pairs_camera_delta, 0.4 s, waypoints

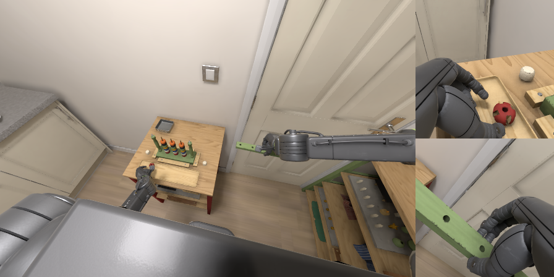R 235 46 564, 0 58 81, 22 -79 57, 23, tips 12 21 104, 19 57 105, 6 57 105, -8 36 47, -18 35 43. L -339 169 798, 14 -12 98, 98 17 -12, 22, tips 13 -15 105, 12 -64 105, 6 -36 62, -8 -34 55, -18 -33 50. Base. Head 12 54. Camera 1581, 0 -59 -81

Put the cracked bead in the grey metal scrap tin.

R: position x=+0 y=+0 z=+0 rotation rx=+0.0 ry=+0.1 rz=+0.0 grip=-14 thumb thumb_x=+1 thumb_y=+15 thumb_z=-4 index index_x=+0 index_y=-9 index_z=-2 middle middle_x=+0 middle_y=-5 middle_z=-1 ring ring_x=+0 ring_y=+0 ring_z=+0 little little_x=+1 little_y=-1 little_z=+1 | L: position x=+4 y=-6 z=+26 rotation rx=-0.2 ry=-0.3 rz=+0.2 grip=+1 thumb thumb_x=+0 thumb_y=+0 thumb_z=+0 index index_x=+0 index_y=+0 index_z=+0 middle middle_x=+0 middle_y=+0 middle_z=-1 ring ring_x=+0 ring_y=+0 ring_z=+0 little little_x=-1 little_y=-1 little_z=+0 | base forward=+0 left=+0 turn_left=+0.0
